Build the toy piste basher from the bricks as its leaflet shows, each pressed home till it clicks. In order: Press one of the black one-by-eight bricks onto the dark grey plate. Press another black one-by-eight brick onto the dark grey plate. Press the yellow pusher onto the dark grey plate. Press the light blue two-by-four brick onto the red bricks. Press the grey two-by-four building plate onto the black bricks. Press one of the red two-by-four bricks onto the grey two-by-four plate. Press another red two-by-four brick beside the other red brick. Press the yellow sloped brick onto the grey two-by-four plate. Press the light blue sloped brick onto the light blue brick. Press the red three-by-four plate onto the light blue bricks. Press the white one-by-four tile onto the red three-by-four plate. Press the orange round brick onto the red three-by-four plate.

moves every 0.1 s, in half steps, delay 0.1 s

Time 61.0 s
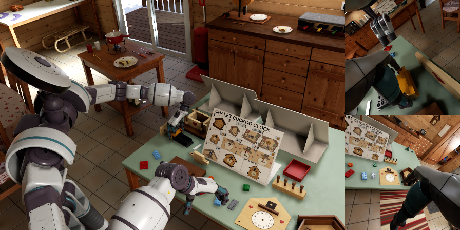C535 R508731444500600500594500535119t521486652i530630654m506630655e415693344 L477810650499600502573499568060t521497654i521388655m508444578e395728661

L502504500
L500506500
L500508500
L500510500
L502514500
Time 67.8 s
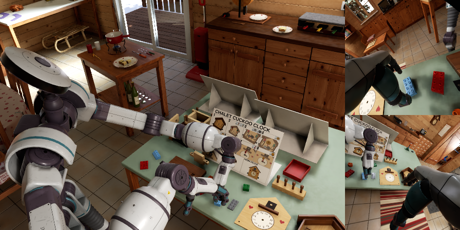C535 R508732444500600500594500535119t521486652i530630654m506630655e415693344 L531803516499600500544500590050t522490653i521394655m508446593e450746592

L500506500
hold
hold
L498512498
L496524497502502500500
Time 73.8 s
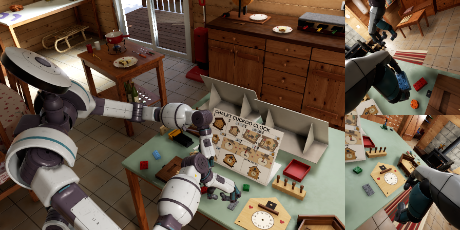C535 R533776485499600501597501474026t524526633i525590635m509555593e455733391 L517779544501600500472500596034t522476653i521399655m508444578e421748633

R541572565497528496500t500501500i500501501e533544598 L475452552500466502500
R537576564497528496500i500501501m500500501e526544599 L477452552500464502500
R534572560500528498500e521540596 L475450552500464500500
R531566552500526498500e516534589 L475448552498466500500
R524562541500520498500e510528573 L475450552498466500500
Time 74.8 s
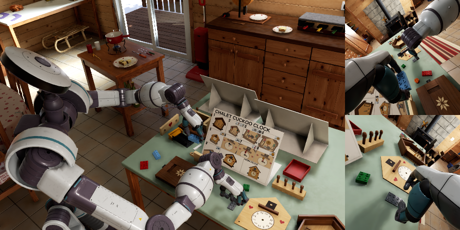C535 R547807508499600500581501441025t524527634i525589635m509554593e462747426 L505754571501600500420501560034t522476653i521399655m508444578e400736654

R500502500 L475448552500464502500
L477452552500464500500
L478456547502468500500
L480458543502472502500
L483462537500476502500
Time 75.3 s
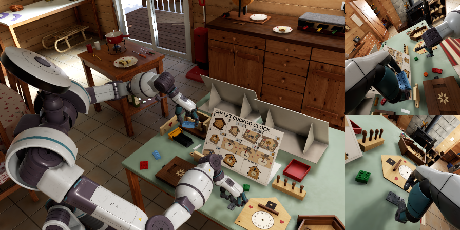C535 R547809508500600500581500441025t524527634i525589635m509554593e461748426 L498741585501600500405501531034t522476653i521399655m508444578e391728662

L484470532500480500500
L488476528500486500500
L489478522
L494484515
L497492506
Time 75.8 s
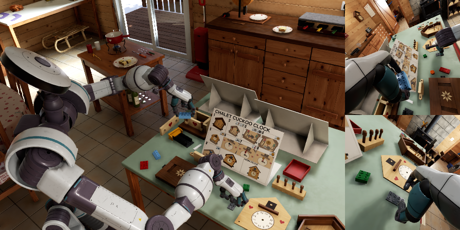C535 R547809508500600500581500441025t524527634i525589635m509554593e461748426 L494733593501600500401501516034t522476653i521399655m508444578e386722666

hold
hold
hold
R503512506
R504524512
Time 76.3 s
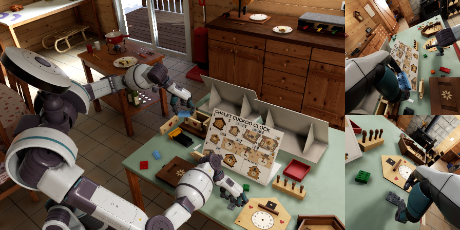C535 R547809508500600500581500441025t524527634i525589635m509554593e461748426 L494731594500600500401500516034t522476653i521399655m508444578e386721667

R504534512
R503536506
R500532502
R500522500500498498500
R500510500
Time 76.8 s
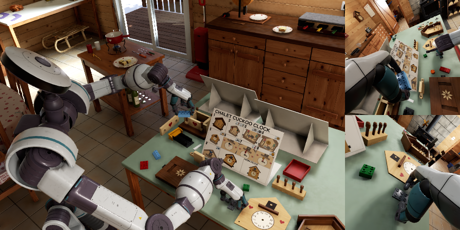C535 R548817510500600500581500441025t524527634i525589635m509554593e460751430 L494732594500600500401500516034t522476653i521399655m508444578e386721667

hold
hold
Rt500502499i500499500
Rt500505499i500495500
Rt500505500
hold
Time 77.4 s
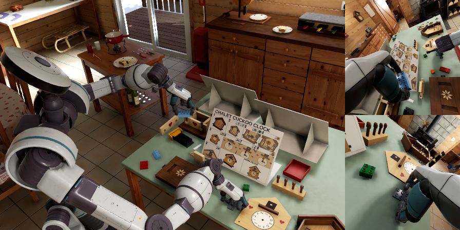C535 R548818509501600500581499441020t524530633i525587635m509554593e460751430 L494732594500600500401500516034t522476653i521399655m508444578e386721667

Ri500496501
Rt500501500i500496501
Rt500502500i500496501
Rt500503500i500495501
Rt500502500i500498500
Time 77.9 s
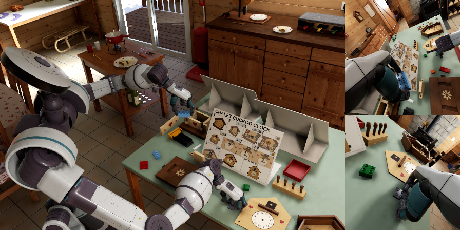C535 R548817509501600500581499441013t524534634i526580636m509554593e460751430 L494732594500600500401500516034t522476653i521399655m508444578e386721667

Rt500500499i500499499m500500499
Rt500502498i500498498m500500496
hold
Rt500503499i500497499m500500496
R500504500m500500496
Rm500500496
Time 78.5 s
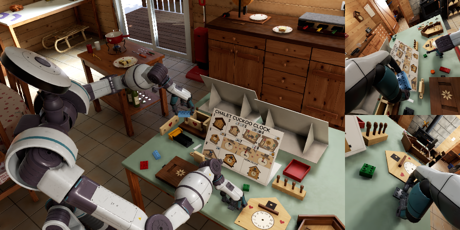C535 R548818510501600500581499441013t524534633i526581634m509554589e460751430 L494732594500600500401500516034t522476653i521399655m508444578e386721667

Rm500500496
Ri501495499m500500496
hold
Rt501503499m500500497
Rm500501497
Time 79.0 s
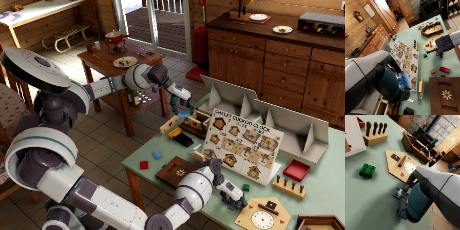C535 R548818509501600500581499441013t524534633i526581635m509555583e460751430 L493731594500600500401500516034t522476653i521399655m508444578e386721667

hold
hold
R500498500e506494499
R500492500
R500484500
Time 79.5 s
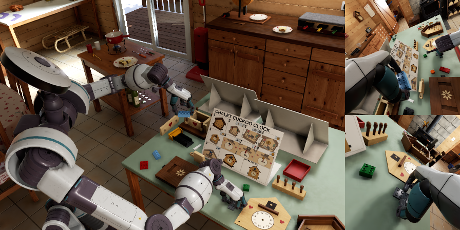C535 R548818509500600500581500441013t525534633i526581635m509556580e460751429 L493732594500600500401500516034t522476653i521399655m508444578e386721667

R500478500m500500499
R500472500
R497464496500496502500
R490450483500488502500
R483440466500482500500e499472434
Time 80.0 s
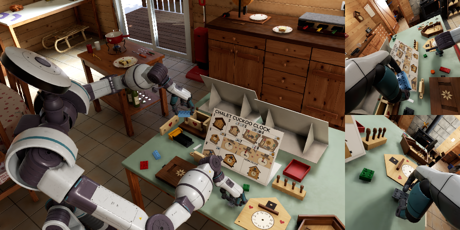C535 R547811509500600500582500442013t525534633i526580635m509556579e461749427 L494731594500600500401500516034t522476653i521399655m508444578e386721667

R474428453500476500500e494464412
R466420442500472502500e487460401
R463420436500472502500e480458396 L500500500
R463422434500472502500e474454397 L500500500502500500500
R461422435501470504500e468450397
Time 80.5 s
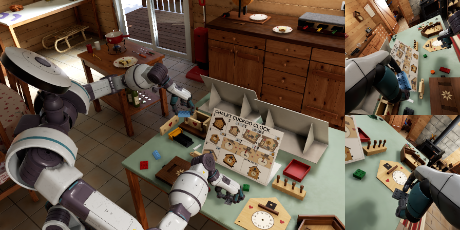C535 R539790495501600499593499464013t525534633i526580635m509556579e457737399 L494731594501600500401501516034t522476653i521399655m508444578e386721667

R461420433501470504500e464446400
R461422433503470504500e461444402
R461422433502470502500e457442407
R461420433500470502500
R461422433501472504500
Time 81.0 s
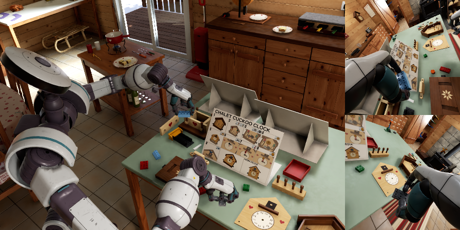C535 R529771479501600500599499488013t525534633i526580635m509556579e449726378 L494732594501600500401501516034t522476653i521399655m508444578e386721667

R461422433501472504500
R461420433500470502500
R461422433502470502500
R463424434502472502500
R465428438502474502500e434434442
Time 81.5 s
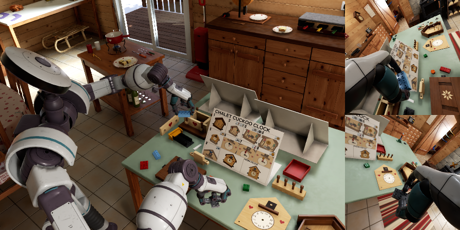C535 R519750461501600499599500515013t525534633i526580635m509556579e433709357 L494731594501600500401501516034t522476653i521399655m508444578e386721667

R468436446501476504500e441438451
R474446455501480504500
R479458464500486502500
R486468472502492502500
R491476479
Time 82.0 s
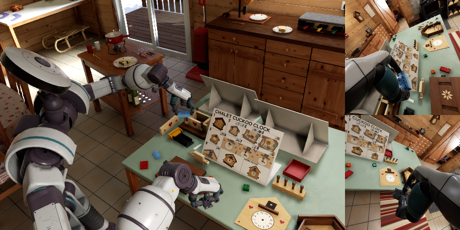C535 R510735448500600499594500534013t525534633i526580635m509556579e418695346 L494732594501600500401501516034t522476653i521399655m508444578e386721667

R494488489
hold
hold
hold
hold
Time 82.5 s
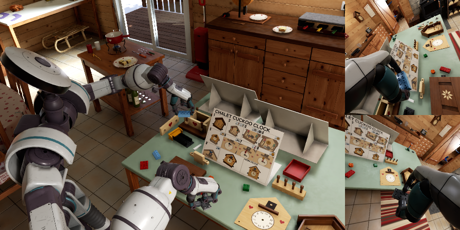C535 R509732445499600500594501535013t525534633i526580635m509556579e415693344 L494732594501600500401501516034t522476653i521399655m508444578e386721667

B498501500
B495505500
B491509500
B488512500
B484516500
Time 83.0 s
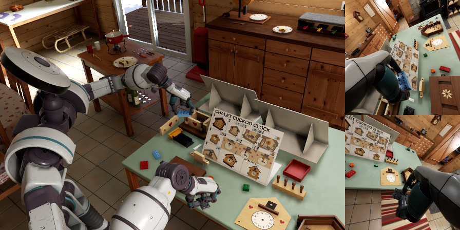C535 R507732447499600500594501535013t525534633i526580635m509556579e412693347 L491732595500600501401500516034t522476653i521399655m508444578e383721669

B481519500
B477522500
B474525500
B472528500
B470530500
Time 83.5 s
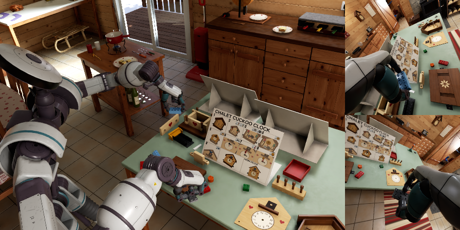C535 R496732456499600500594501535013t525534633i526580635m509556579e402693355 L480732605500600501401500516034t522476653i521399655m508444578e372721678

B467533500
B465535499
B464536499
Rt499504498 B462537500
B461538500
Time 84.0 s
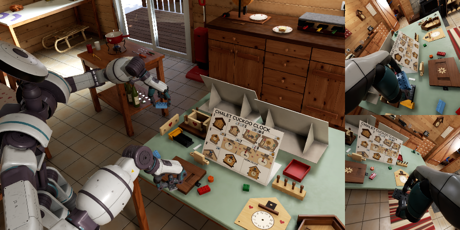C535 R476732472499600500594501535013t525534633i526580635m509556579e382693371 L461732621501600501401500517034t522476653i521399655m508444578e353721694

B460539500
B460540500
B460540500
B461539499
B461538499
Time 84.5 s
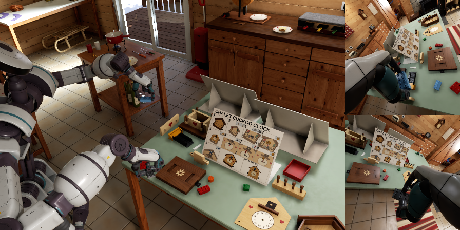C535 R452732491499600500594501535013t524534633i526580635m509556579e359693390 L437731639501600501401501516034t522476653i521399655m508444578e330721712

B462538500
B463537500
B465535500
B467532500
B469530500
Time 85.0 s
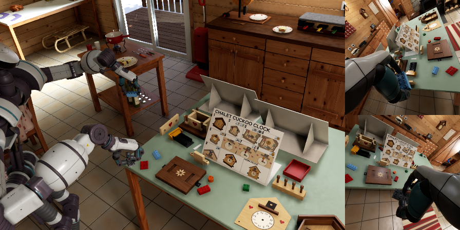C535 R430732509499600500594501535013t524534633i526580635m509556579e336693408 L415731657501600500401501517034t522476653i521399655m508444578e308721730

B472528500
B475526500
B477523500
B480519500
B484516500
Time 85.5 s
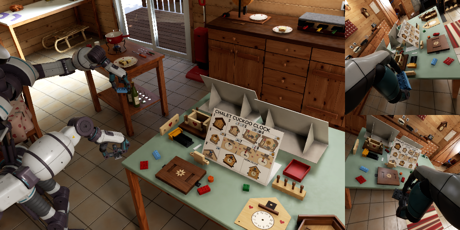C535 R414732522499600500594501535013t524534633i526580635m509556579e320693421 L399731670501600500401501517034t522476653i521399655m508444578e292721743

B487513500
B491509499
B495505500
hold
B501502500
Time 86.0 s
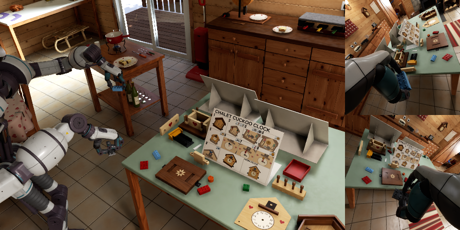C535 R407732527499600500594500535013t524534633i526580635m509556579e314693426 L392731676501600500401501517034t522476653i521399655m508444578e285721749

B505505500
B509509500
B513513500
B517517500
B520520500
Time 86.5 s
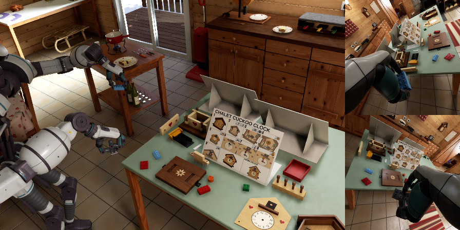C535 R410732530499600500594500535013t524534633i526580635m509556579e317693430 L395731679501600501401501517034t522476653i521399655m508444578e289721753

B523523500
B526525501
B529528501
B531530501
B534533500
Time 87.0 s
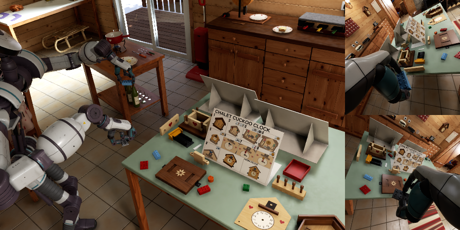C535 R424732546499600500594500535013t524534633i526580635m509556579e332693447 L408731695501600501401501516034t522476653i521399655m508444578e303721770

B536535500
B538536500
B539537501
B540538501
B540539501
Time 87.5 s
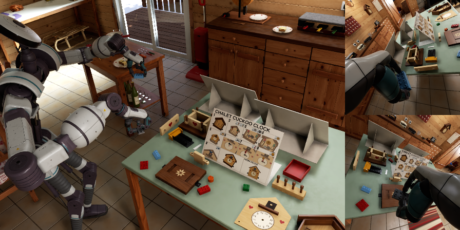C535 R442732568499600500594501535013t524534633i526580635m509556579e350693469 L427731716501600501401501516034t522476653i521399655m508444578e321721792

B541540501
B541540501
B540539500
B540539500
B539538501
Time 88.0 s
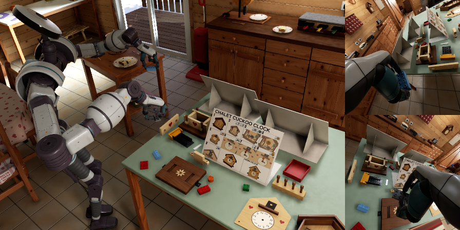C535 R460732589499600500593501536013t524534633i526580635m509556579e366693488 L444732738501600500401501516034t522476653i521399655m508444578e336721810

Rt501503499 B538536501
B536534500
B534533500
Rt500504499i500494498 B531531501
B529528501
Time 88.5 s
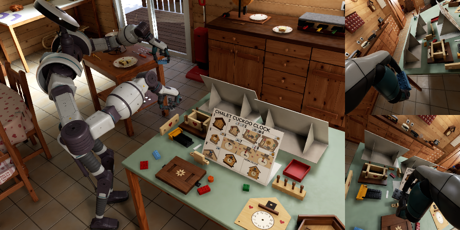C535 R478732611499600500593501536013t525534633i526580635m509556579e385693509 L462732759500600500401500516034t522476653i521399655m508444578e354721831

B527526500
B524523500
B520520500
B517516501
B513513500
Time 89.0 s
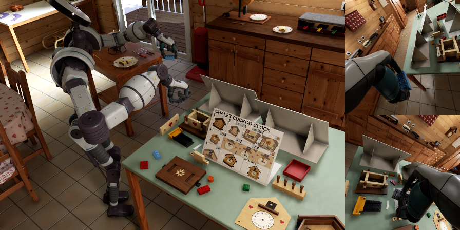C535 R490732626499600500593501536013t525534634i526579635m509556579e397693524 L474732774500600500401500516034t522476653i521399655m508444578e366721846

B510509500
B506506500
hold
hold
hold
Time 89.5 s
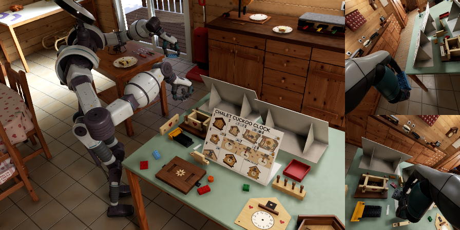C535 R495732631499600500593501536013t525534634i526579635m509556579e401693529 L478732779500600500401500516034t522476653i521399655m508444578e370721851

hold
hold
hold
R500514502500502500500
R500526502500506500500
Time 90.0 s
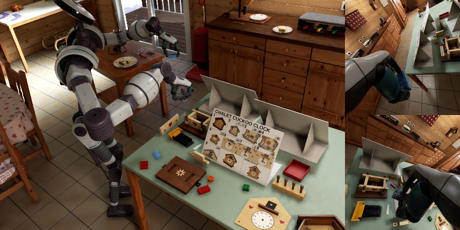C535 R494732630499600500593501536013t525534634i526579635m509556579e401693529 L478732779501600501401500516034t522476653i521399655m508444578e370721851

R498538502502512500500
R500546502504520499500
R500556502504528501500
R501562504506534501500
R499566504506536499500
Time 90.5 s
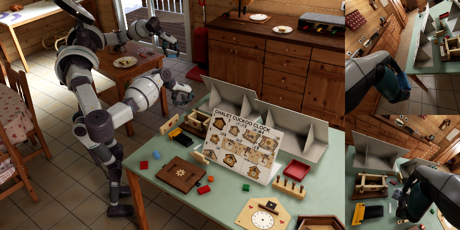C535 R494743631499600503598501522013t525534634i526579635m509556579e401697529 L478731779501600501401501516034t522476653i521399655m508444578e370721851

R498568502504536499500
R498568502504536497500
R499568504504536497500
R499568504504536497500e514536516
R499568504506534497500
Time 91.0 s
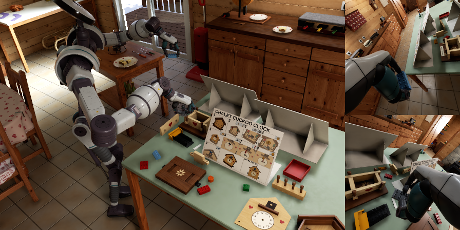C535 R494762632501600509599500485013t524534634i526579635m509556579e404708533 L478731779501600501401501516034t522476653i521399655m508444578e370721851

R498568502506534497500
R497568504504536497500
R499568504504536497500
R499568504503536496500
R499568504503536496500e514550528
